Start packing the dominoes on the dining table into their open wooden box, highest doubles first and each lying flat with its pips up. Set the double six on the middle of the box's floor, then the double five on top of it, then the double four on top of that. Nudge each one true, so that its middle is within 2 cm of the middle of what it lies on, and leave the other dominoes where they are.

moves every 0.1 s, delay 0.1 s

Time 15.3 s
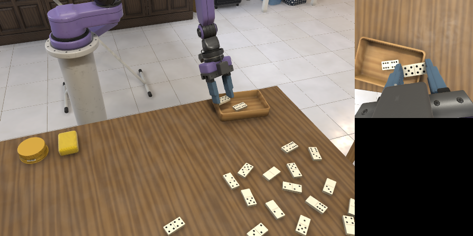C541 R537657446526588460416500446047e503541472

R534508512500504500500
R524510508
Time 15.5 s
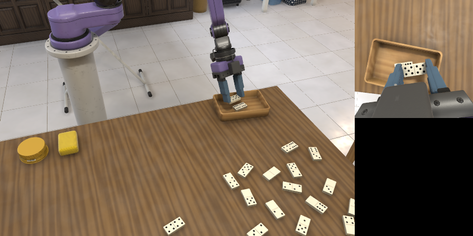C541 R545658449524588459414500448047e507544475

R514511504500501500500
R506507501
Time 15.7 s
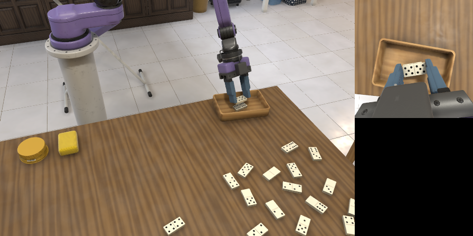C541 R550661451524588459414500449047e510548476

hold
hold
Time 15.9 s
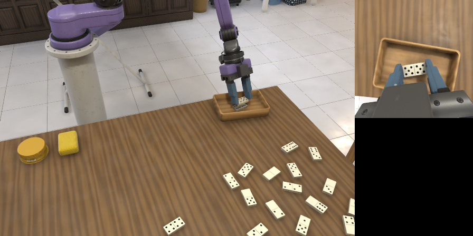C541 R551662451524588459414500450047e511550477

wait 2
R500506501
R499511501500501500500
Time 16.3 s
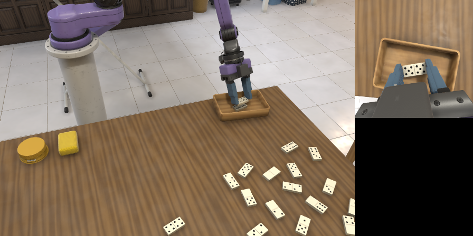C541 R551662451524588459414500450047e511550476

R499510501
R500506500
